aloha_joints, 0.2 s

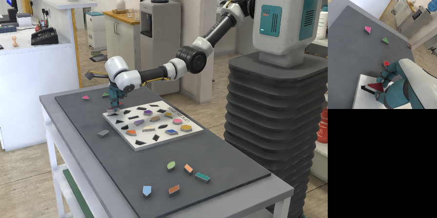R joints 49 4 43 -31 -106 112, 542 -372 857, 0 0 -100, -50 -86 0, 14, tips 15 32 124, 24 63 125, 6 60 124, -10 43 56, -22 42 51. Torso joints 359. Base. Camera 1205 755 1426, -58 -71 -41, -77 63 0
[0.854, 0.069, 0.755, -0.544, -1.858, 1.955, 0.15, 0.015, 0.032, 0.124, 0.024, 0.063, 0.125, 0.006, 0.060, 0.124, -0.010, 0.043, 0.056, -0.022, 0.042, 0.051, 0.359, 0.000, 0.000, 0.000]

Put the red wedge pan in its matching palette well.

[0.868, 0.069, 0.697, -0.536, -1.824, 1.985, 0.00, 0.016, 0.039, 0.122, 0.023, 0.057, 0.123, 0.006, 0.058, 0.123, -0.010, 0.042, 0.056, -0.022, 0.042, 0.051, 0.359, 0.000, 0.000, 0.000]
